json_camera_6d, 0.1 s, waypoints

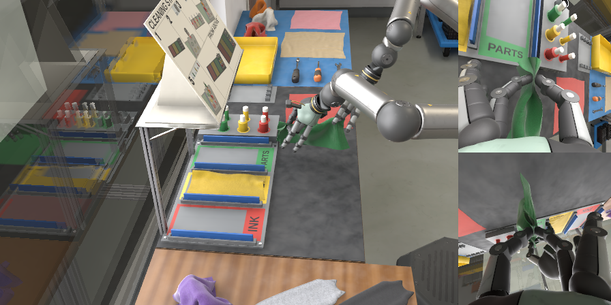R 363 -118 1704, -49 77 42, -16 39 -91, 0, tips 0 -11 145, 23 89 140, 0 6 148, -23 78 145. L 205 -96 1756, -46 34 82, 9 -90 42, 2, tips 0 9 144, 23 -89 139, 0 -11 146, -23 -89 139. Base. Camera 1097, -7 -81 -58
{"right": {"position": [0.363, -0.118, 1.704], "rotation": [0.859, 0.508, 0.063, -0.165, 0.391, -0.906], "gripper": 0.000, "thumb": [0.000, -0.011, 0.145], "index": [0.023, 0.089, 0.140], "middle": [0.000, 0.006, 0.148], "ring": [-0.023, 0.078, 0.145]}, "left": {"position": [0.205, -0.096, 1.756], "rotation": [-0.881, -0.270, -0.389, 0.091, -0.902, 0.421], "gripper": 0.002, "thumb": [0.000, 0.009, 0.144], "index": [0.023, -0.089, 0.139], "middle": [0.000, -0.011, 0.146], "ring": [-0.023, -0.089, 0.139]}, "base": [0.000, 0.000, 0.000]}

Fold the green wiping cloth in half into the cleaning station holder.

{"right": {"position": [0.358, -0.114, 1.705], "rotation": [0.864, 0.499, 0.058, -0.168, 0.396, -0.903], "gripper": 0.000, "thumb": [0.000, -0.002, 0.142], "index": [0.023, 0.089, 0.140], "middle": [0.000, -0.009, 0.141], "ring": [-0.023, 0.079, 0.144]}, "left": {"position": [0.200, -0.091, 1.758], "rotation": [-0.879, -0.273, -0.390, 0.092, -0.901, 0.423], "gripper": 0.000, "thumb": [0.000, 0.007, 0.143], "index": [0.023, -0.089, 0.139], "middle": [0.000, -0.008, 0.144], "ring": [-0.023, -0.088, 0.140]}, "base": [0.071, 0.044, 0.000]}
